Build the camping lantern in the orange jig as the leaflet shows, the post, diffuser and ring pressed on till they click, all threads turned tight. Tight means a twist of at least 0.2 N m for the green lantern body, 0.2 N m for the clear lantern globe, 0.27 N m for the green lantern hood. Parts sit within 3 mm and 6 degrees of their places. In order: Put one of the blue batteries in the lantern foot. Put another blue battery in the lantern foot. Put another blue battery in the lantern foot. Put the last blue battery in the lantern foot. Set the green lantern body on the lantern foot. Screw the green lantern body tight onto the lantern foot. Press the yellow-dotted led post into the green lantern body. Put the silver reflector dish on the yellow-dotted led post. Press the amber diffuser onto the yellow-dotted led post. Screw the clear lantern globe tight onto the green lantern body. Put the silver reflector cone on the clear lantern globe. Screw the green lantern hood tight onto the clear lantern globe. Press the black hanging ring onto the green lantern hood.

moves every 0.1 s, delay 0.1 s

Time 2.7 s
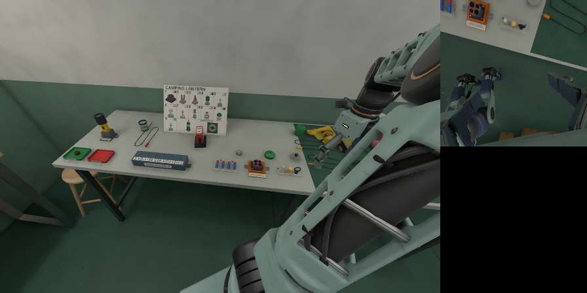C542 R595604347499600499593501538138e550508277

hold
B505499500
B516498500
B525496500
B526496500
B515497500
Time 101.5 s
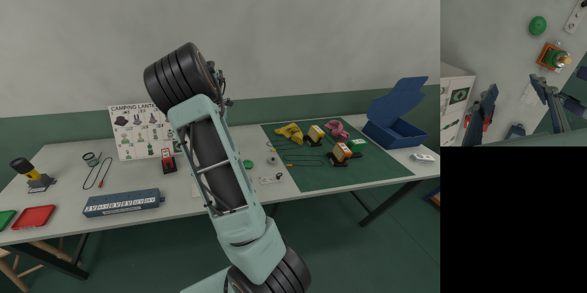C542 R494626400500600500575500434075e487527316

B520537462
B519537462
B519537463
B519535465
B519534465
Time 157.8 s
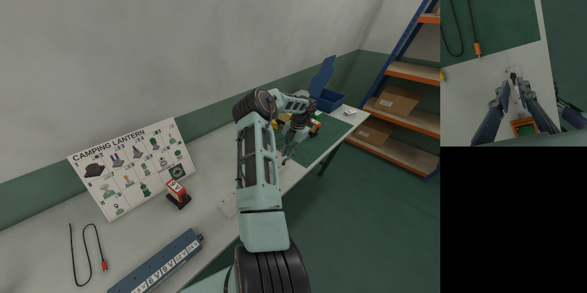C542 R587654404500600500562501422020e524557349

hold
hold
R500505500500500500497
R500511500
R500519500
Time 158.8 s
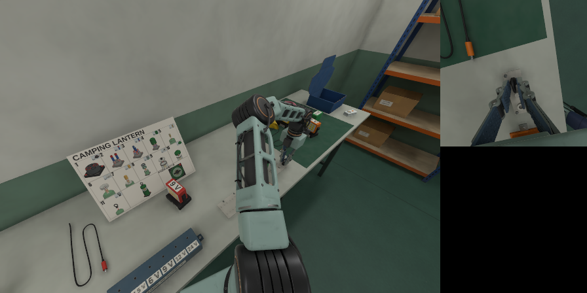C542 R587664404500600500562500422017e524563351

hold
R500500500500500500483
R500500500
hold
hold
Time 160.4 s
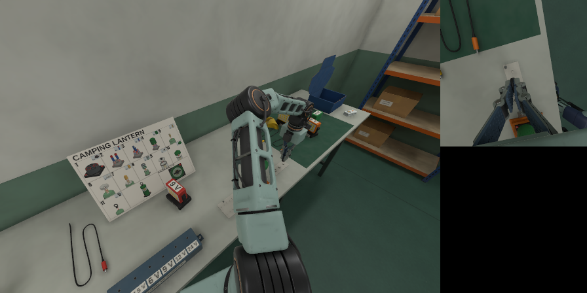C542 R583653401500600501562500422005e519556349

R471464478
R469464477
R469464477e472472474
R469465478
R469466478
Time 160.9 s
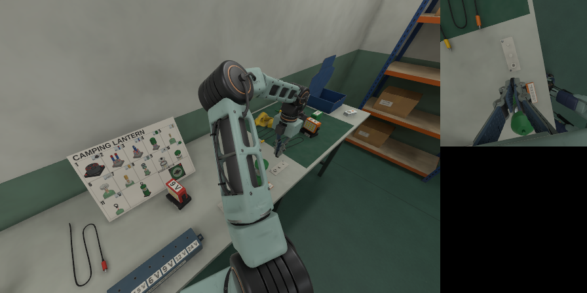C542 R566633389501600501562501422005e504538336

R468469476
R467475475
R469486478e480485472
R475496482e483492480
R484503489
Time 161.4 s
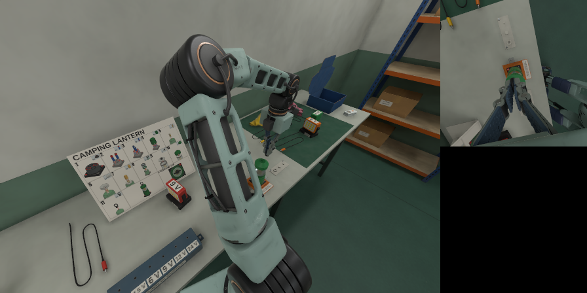C542 R549621377501600501562500422005e491525318

R493505495
hold
R499501500
hold
hold
R500503499
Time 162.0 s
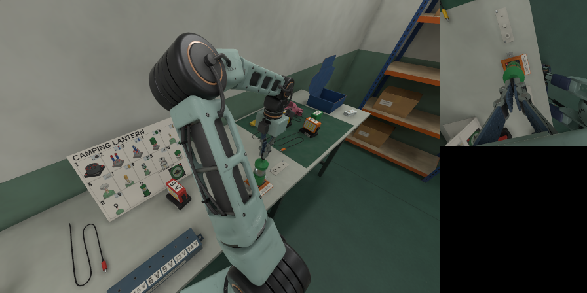C542 R546622375500600500562500422005e489524315

R499505499
R499504500
R499503500
R500503500
R500503500
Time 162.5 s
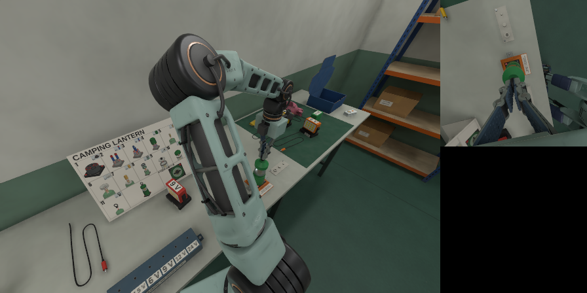C542 R546624375500600500562500422005e488524315

R500504500
R500504500
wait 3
R500502500
R500504500
R500507500
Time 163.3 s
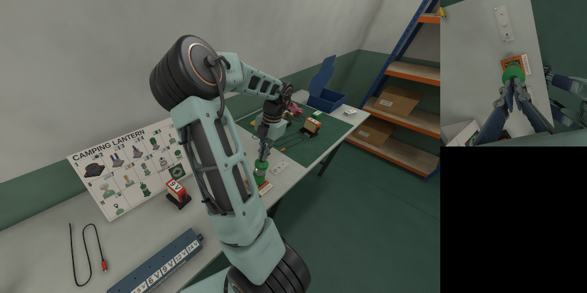C542 R546626375500600500562500422005e488525316

R500511500
R500513500
R500514500
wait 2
R500512500
R500509500
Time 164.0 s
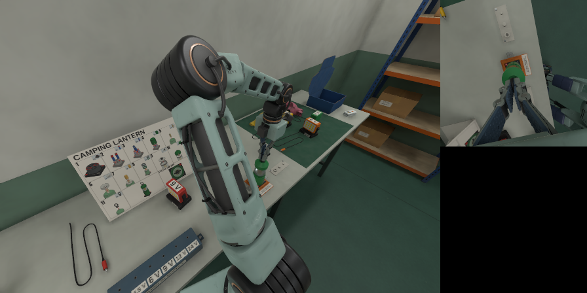C542 R546626375500600500562500422005e489525317

R500504500
R500499500
R500497500
R500495500
R500495500
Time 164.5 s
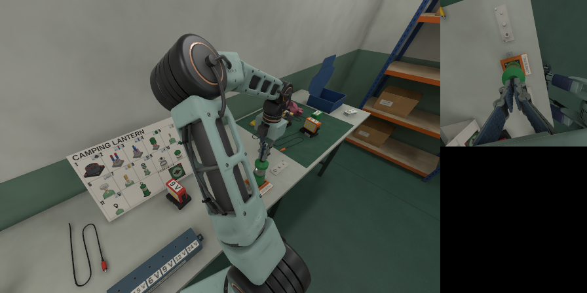C542 R546626375500600500562500422005e489525315

hold
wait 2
R500500500
R500502500
R500503500
R500503500500500500514
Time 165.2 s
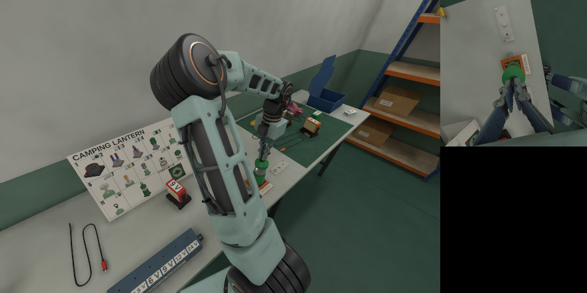C542 R546626375500600500562500422005e489524315

hold
hold
hold
R500500500
R500495500e498500499
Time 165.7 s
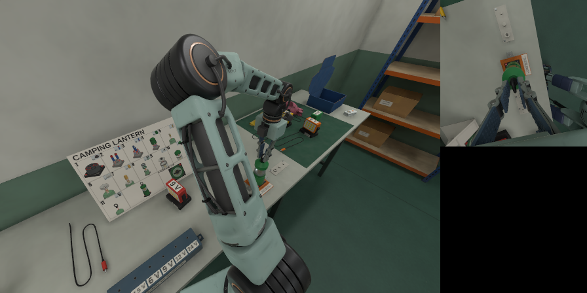C542 R546626375500600500562500422020e489525316

R500489499500500500540e498498497
R501481498e500494492
R504473496e503491488
R508471490e505489486
R510473487e506488486
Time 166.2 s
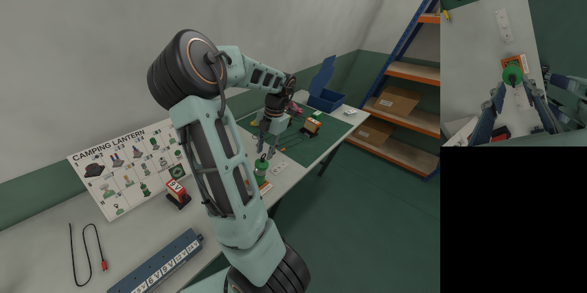C542 R547618374500600500562500422047e489522312

R509480488e505491489
R507488492
R504495496
hold
hold
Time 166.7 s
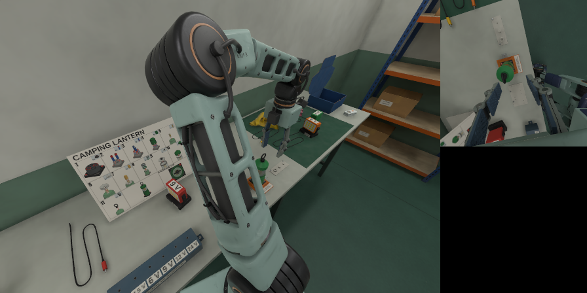C542 R551609369500600500562500422060e491518307

hold
hold
hold
hold
hold
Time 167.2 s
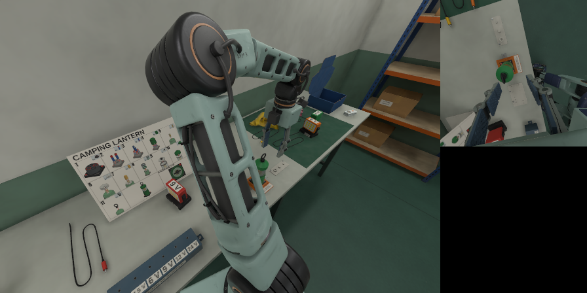C542 R551609369500600500562500422060e491518307

hold
hold
hold
hold
hold
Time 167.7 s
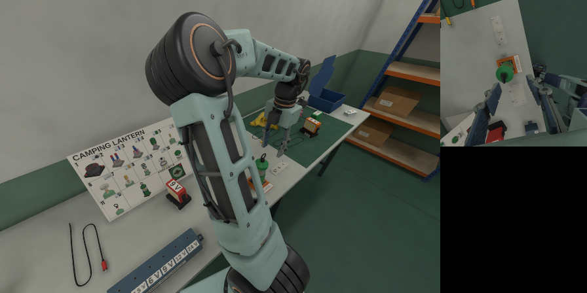C542 R551609369500600500562500422060e491518307

hold
hold
hold
hold
hold
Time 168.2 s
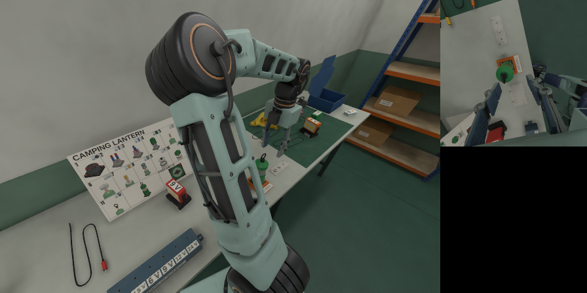C542 R551609369500600500562500422060e491518307

done
